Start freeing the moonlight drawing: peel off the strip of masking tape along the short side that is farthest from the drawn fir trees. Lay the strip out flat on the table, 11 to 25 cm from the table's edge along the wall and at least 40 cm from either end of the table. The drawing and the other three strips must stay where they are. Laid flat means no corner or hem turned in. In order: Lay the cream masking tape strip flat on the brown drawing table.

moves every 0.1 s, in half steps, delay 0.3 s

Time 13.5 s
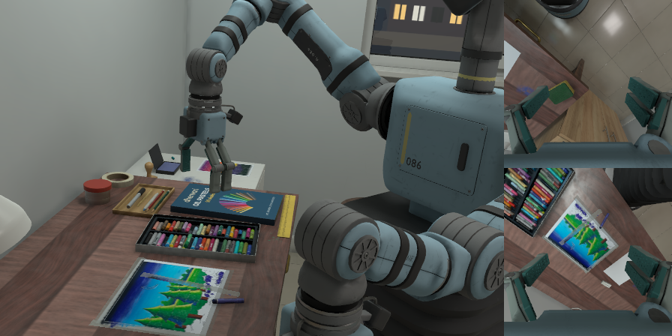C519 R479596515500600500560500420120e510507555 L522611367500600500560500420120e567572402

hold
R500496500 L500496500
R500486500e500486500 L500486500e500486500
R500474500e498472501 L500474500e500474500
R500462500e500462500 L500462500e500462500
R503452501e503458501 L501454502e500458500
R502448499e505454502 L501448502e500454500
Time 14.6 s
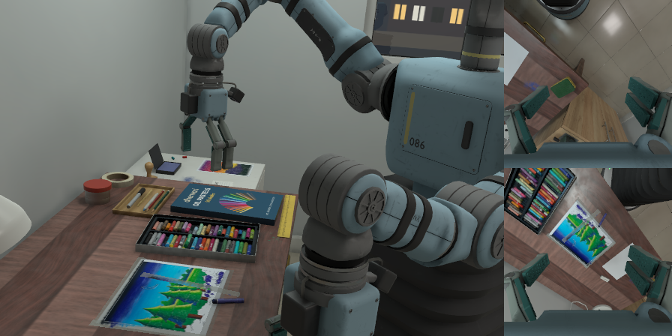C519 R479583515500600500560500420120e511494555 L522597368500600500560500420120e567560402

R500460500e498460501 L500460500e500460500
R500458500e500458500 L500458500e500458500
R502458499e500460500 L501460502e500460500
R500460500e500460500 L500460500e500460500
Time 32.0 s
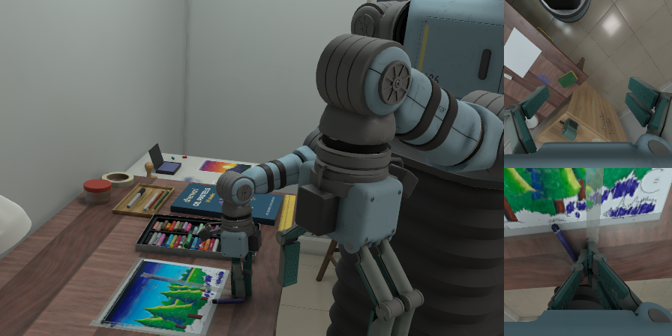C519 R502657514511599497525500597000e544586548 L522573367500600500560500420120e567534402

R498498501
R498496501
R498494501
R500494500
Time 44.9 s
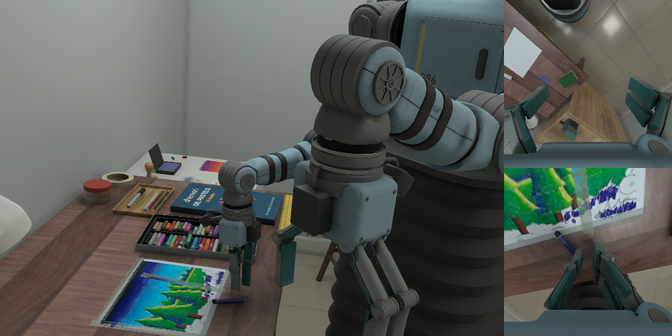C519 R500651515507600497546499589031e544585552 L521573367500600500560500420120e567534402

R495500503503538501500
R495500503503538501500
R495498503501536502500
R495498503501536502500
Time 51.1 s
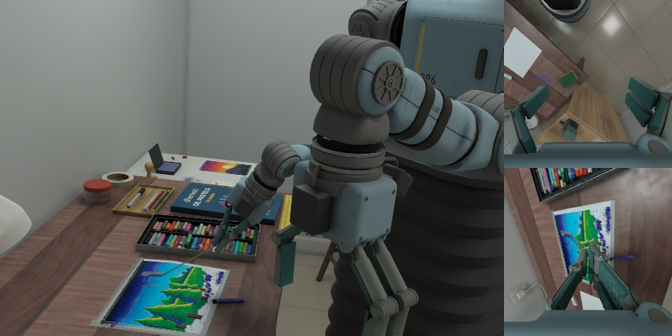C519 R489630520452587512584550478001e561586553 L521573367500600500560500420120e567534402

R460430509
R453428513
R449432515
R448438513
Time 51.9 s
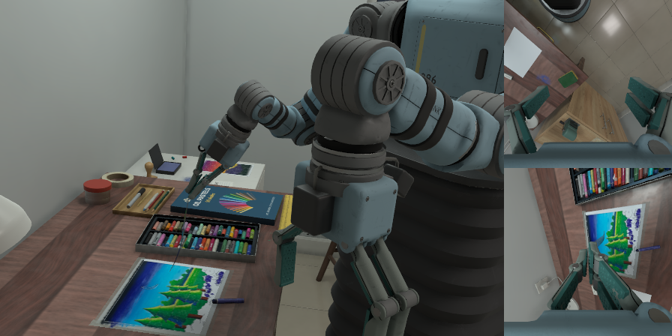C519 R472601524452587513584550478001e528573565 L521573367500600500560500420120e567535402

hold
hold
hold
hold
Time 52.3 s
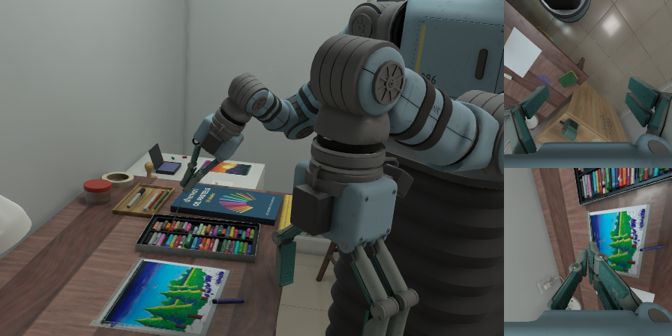C519 R472600524452587513584550478001e528572565 L522573367500600500560500420120e567534402

hold
hold
hold
hold
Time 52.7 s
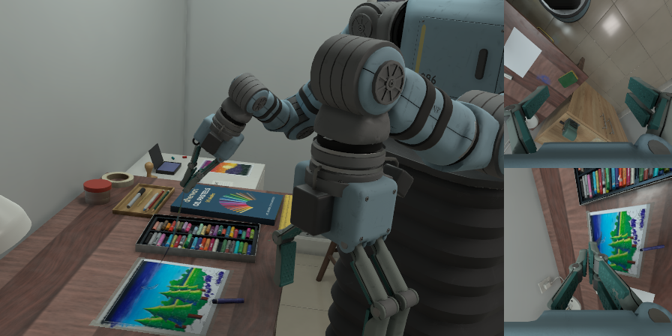C519 R472600524452587513584550478001e528572565 L521573367500600500560500420120e567534402

hold
hold
hold
hold
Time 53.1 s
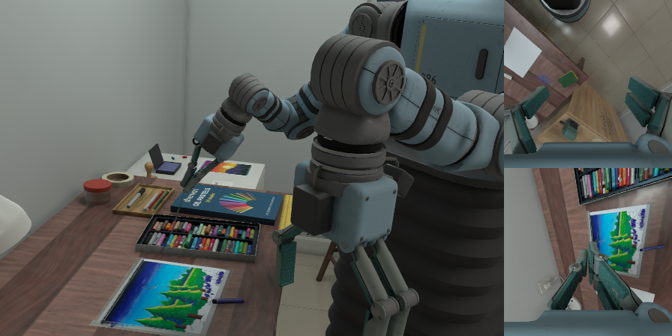C519 R472600524452587513584550478001e528572565 L522573367500600500560500420120e567534402

R484496508492512502500
R470494516485524501500
R464494518482528500500
R460492518483528502500
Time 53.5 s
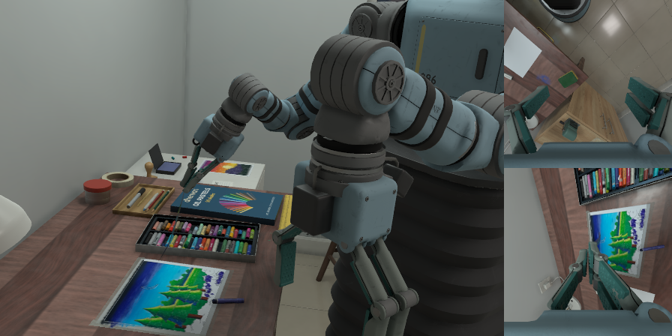C519 R472600524452587513584550478001e528572565 L521573367500600500560500420120e567534402

R462490517483528502500
R463490516481528503500
R464490518481528503500
R464492518482526500500
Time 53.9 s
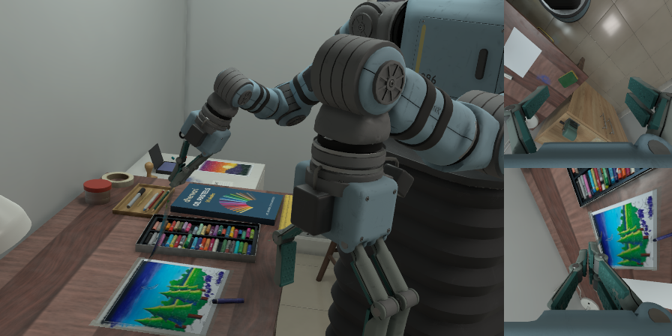C519 R463599528454588512576546454001e521563570 L521573368500600500560500420120e567535402

R462492517482526500500
R462492517481528503500
R463492519481528503500
R464492521483528502500
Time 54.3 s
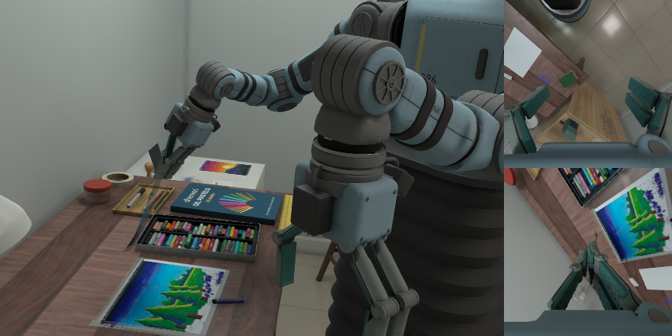C519 R455598532456589509564538434001e517557573 L522573367500600500560500420120e567535402

R462496535485530501500
R463504550484534499500
R460506559484536499500
R461506560484536499500
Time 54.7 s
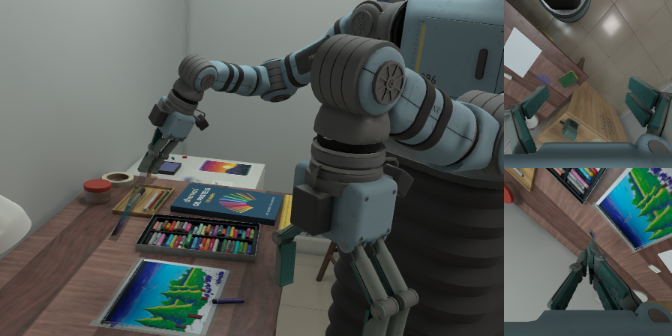C519 R447596536457590507550530419001e515553574 L521573367500600500560500420120e567535402

R462506558484536499500
R462506558486534498500
R460506559486536498500
R460504559487536500500
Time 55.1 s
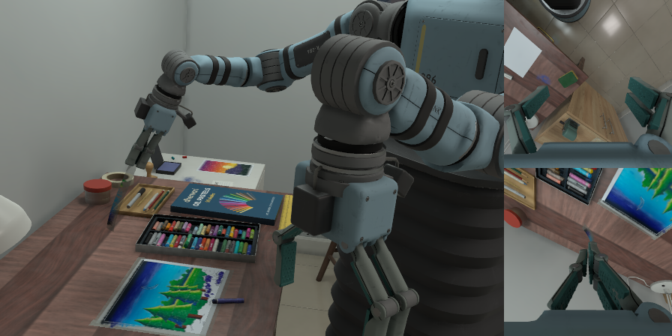C519 R438598549461592506524517404001e512547576 L521573368500600500560500420120e567535402

R460506559487536500500
R463506555488534499500
R479504533494520501500
hold
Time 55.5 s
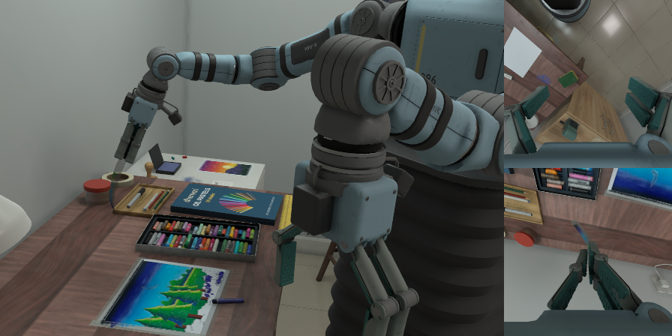C519 R429599562465593505499504400001e507547571 L521573367500600500560500420120e567535402

R500500500503502501500
R500500500503502501500
R500500500
hold
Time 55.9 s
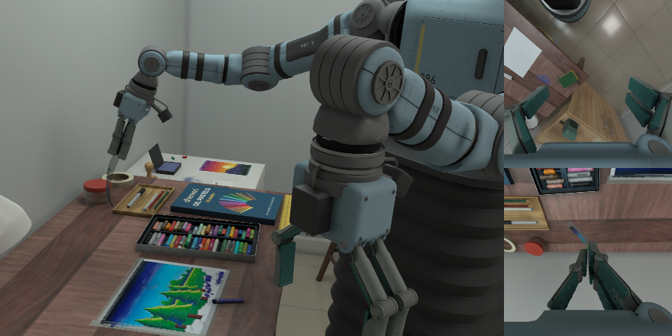C519 R425600568466594504487499401001e505546568 L521573368500600500560500420120e567535402

hold
L500502500
Re499502503 L500506500e500506500
R502498499e500506504 L502512499e500512500
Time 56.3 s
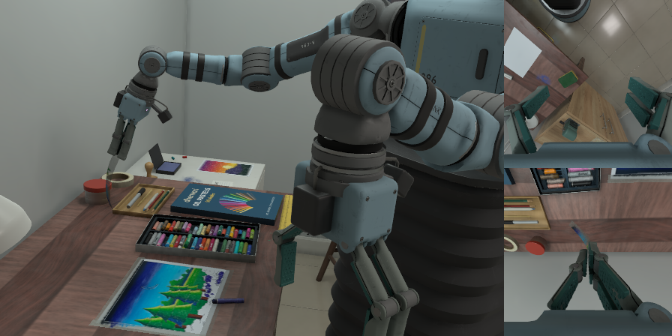C519 R425600568466594505486500401001e505547568 L521573367500600500560500420120e567534402

Re498510505 L502516499e500518500
R500498500e498512505 L500518500e500522500
Re496514506 L500524500e500526500
Re496516506 L500528500e500530500
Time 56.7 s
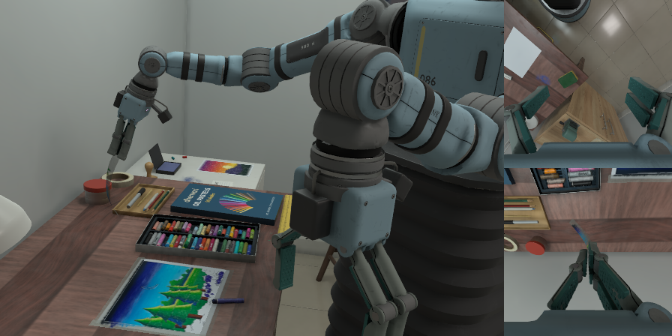C519 R425600568465594505486500401001e505547568 L521575367500600500560500420120e567536402

Re496518506 L500532500e500534500
Re496522505 L500534500e500536500
Re496524505 L500538500e500540500
Re495524503 L502540499e500542500
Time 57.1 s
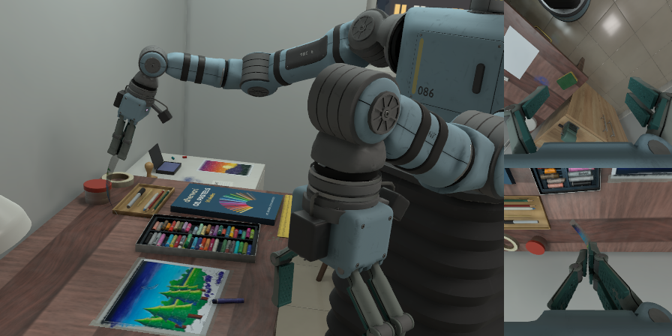C519 R425600568465594505486500401001e505551570 L521581367500600500560500420120e567543402

R500498500e494524501 L502542499e500542500
Re494524501 L500542500e500542500
Re493526499 L500544500e500544500
Re492528497 L500544500e500544500
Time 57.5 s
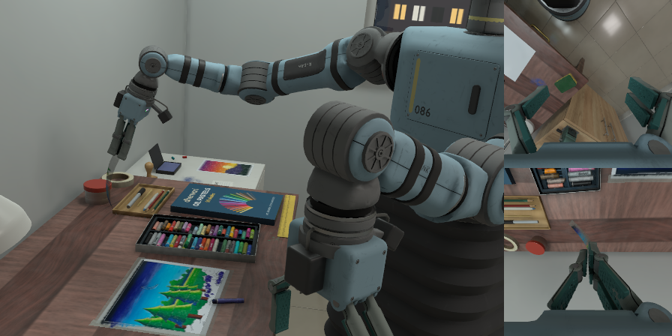C519 R425600568465594505486500401001e504556571 L521589367500600500560500420120e567550402

Re491528496 L500542500e500542500
Re490528494 L500542500e500544500
Re490528494 L502538499e500542500
Re491528491 L502536499e500540500
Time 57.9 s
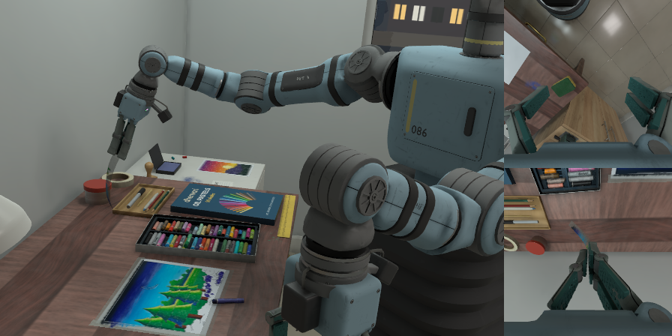C519 R425600568465594505486500401001e503561571 L521598367500600500560500420120e567559402

Re490528489 L500534500e500538500
Re489526488 L500532500e500534500
R500502500e490522489 L500528500e500530500
Re493518490 L500526500e500526500
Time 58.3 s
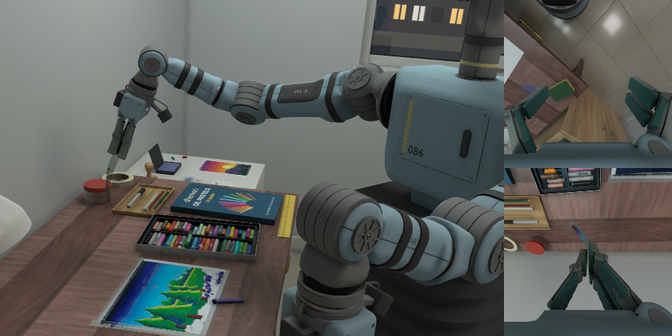C519 R425600568465594505486500401001e500569569 L522608367500600500560500420120e567570402

Re494514492 L500520500e500520500
L503516501e500518500
L503512501e500514500
R500502500 L500508500
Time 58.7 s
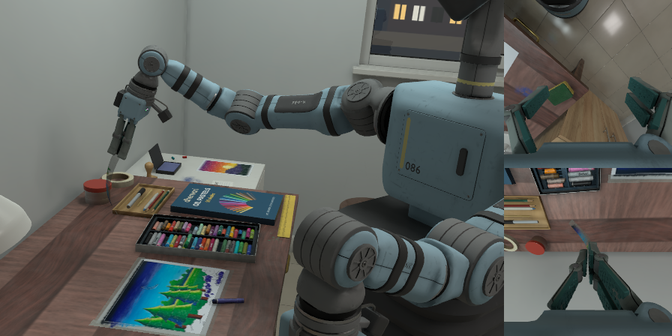C519 R425600568466594505486500401001e499572567 L521614367500600500560500420120e567575402

hold
L500500500
hold
hold
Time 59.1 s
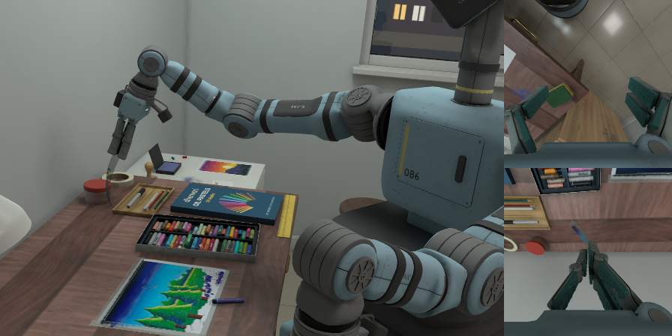C519 R425600568466594505486500401001e498574566 L522616367500600500560500420120e567578402

hold
hold
hold
R496506488508492494500
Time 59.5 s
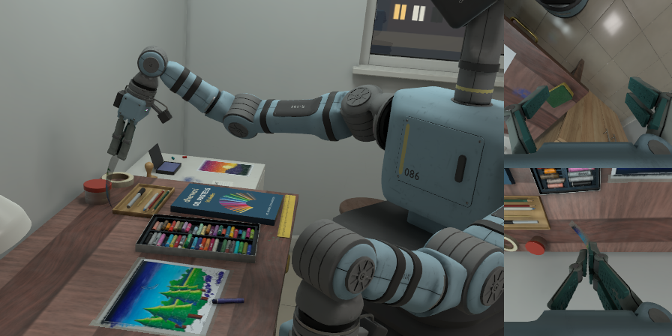C519 R425600568466594505486500401001e498574566 L521616367500600500560500420120e567577402

R492512475517482489500
R487516466521478489500
R487516466523480488500
R489514465523480488500
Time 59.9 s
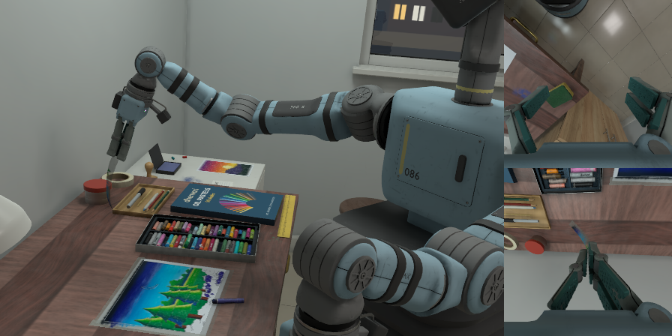C519 R424601566469595508493506400001e495574561 L522616368500600500560500420120e567577402

R490514467521478489500
R488514468521478489500
R488514468524480490500
R488514468524478490500
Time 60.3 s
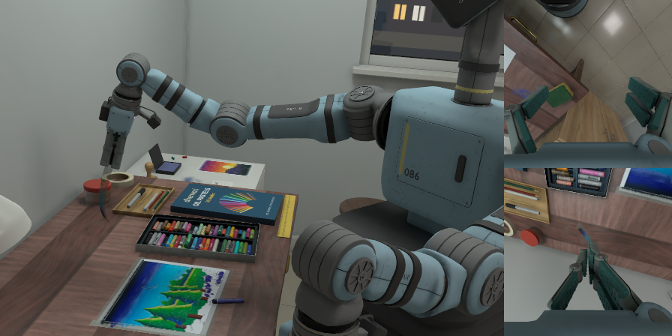C519 R422604560475595518507520402001e491575551 L521616367500600500560500420120e567577402

R489512470521478489500
R494508480512486494500
R498502492506496499500
hold
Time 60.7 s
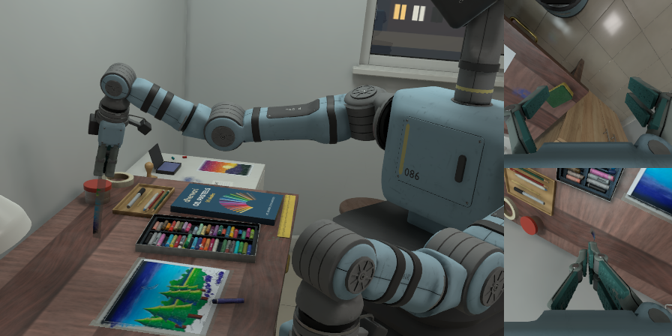C519 R419608552480593530527535410001e488573537 L521616367500600500560500420120e567577402

hold
hold
hold
hold
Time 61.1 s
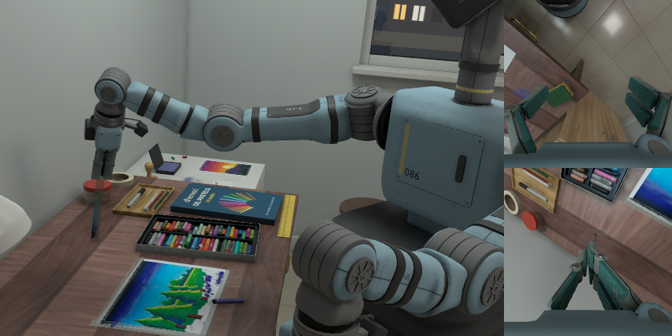C519 R419608551480592533529537412001e488573535 L521616368500600500560500420120e567577402

hold
hold
hold
hold
hold
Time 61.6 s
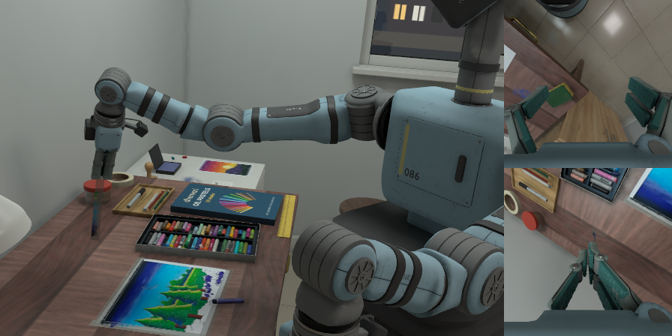C519 R419608551480592533529537412001e488573535 L521616367500600500560500420120e567577402

hold
hold
hold
R483506502496502502500
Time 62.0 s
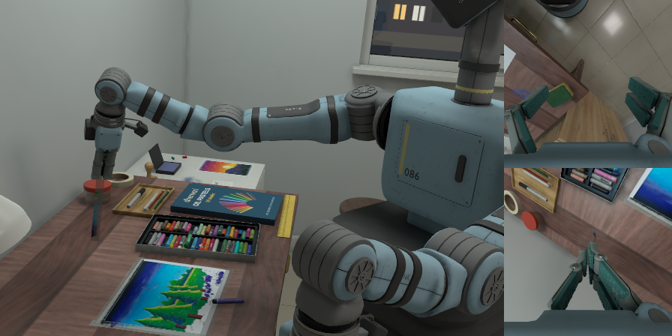C519 R419608551480592533529537412001e488573535 L521616367500600500560500420120e567577402

R468512503496504505500
R474510498
hold
hold
hold
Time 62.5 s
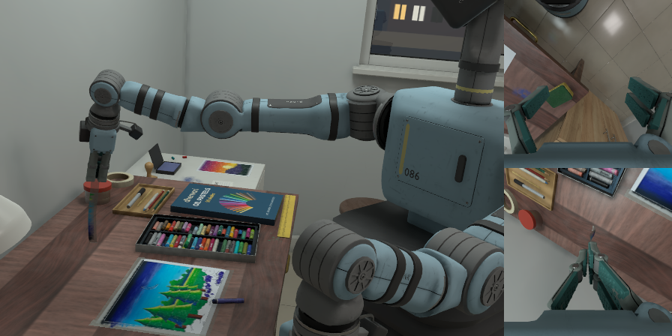C519 R415610552479593531526536410001e487562532 L521616367500600500560500420120e567577402

hold
R487516489490506512500
R479530472481512519500
R487536462480514515500
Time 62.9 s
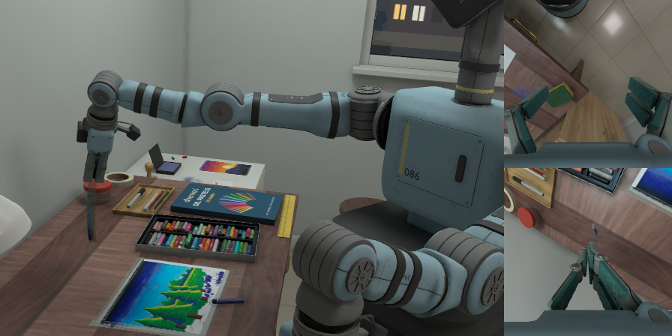C519 R414610551479593531526536411001e487561532 L522616367500600500560500420120e567577402

R499536454481516507500
R504538446484516504500
R505538444486514503500
R507542443486514503500
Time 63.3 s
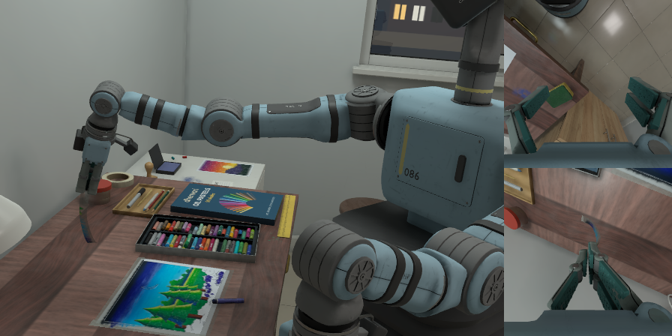C519 R412617544472594522513526404001e488571532 L521616368500600500560500420120e567577402

R506544445486514503500
R506542450486512503500
R505536457489510501500
R504522473494506501500
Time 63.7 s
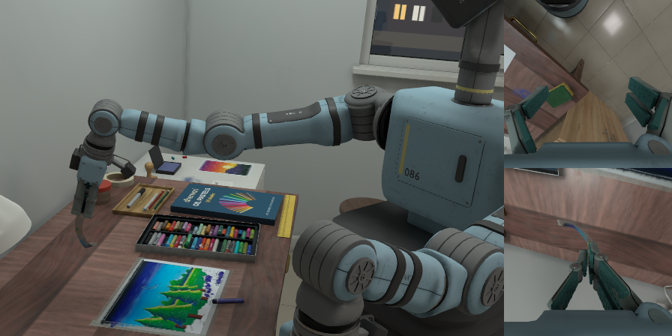C519 R413625533472595516503518402001e488575529 L522616367500600500560500420120e567577402

hold
hold
hold
hold
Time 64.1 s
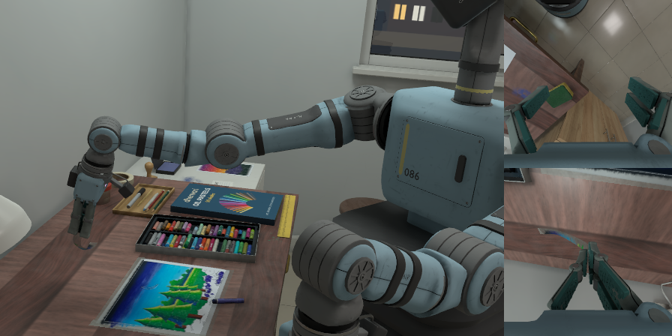C519 R414632525472595512497512401001e489579526 L521616367500600500560500420120e567577402

hold
R500518482499504503500
R501538463499508507500
R501550459501510511500
